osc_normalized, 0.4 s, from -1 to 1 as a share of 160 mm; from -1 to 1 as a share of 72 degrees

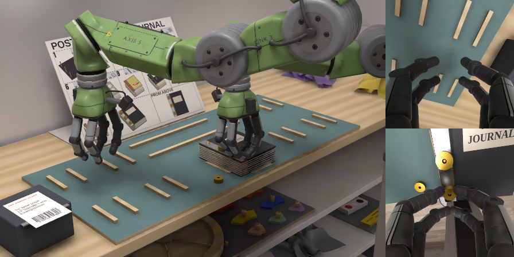R 332 48 64, -11 1 -99, -12 -99 0, 12, tips 18 -14 145, 18 14 144, -18 5 142, -18 -5 142. L 482 329 109, 0 0 -100, -32 95 0, 32, tips 18 24 147, 18 -24 146, -18 -24 147, -18 24 146. Base. Camera -496 939 626, 69 -62 -38, -67 -74 -2

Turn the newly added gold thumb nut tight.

[0.007, 0.027, 0.011, -0.003, 0.001, -0.222, 1.00, 0.000, 0.000, 0.000, 0.000, 0.000, 0.000, 0.000, 0.000, 0.000, 0.000, 0.000, 0.000, 0.003, -0.002, -0.001, 0.000, 0.000, 0.000, 0.49, 0.000, 0.000, 0.000, 0.000, 0.000, 0.000, 0.000, 0.000, 0.000, 0.000, 0.000, 0.000, 0.000, 0.000, 0.000]
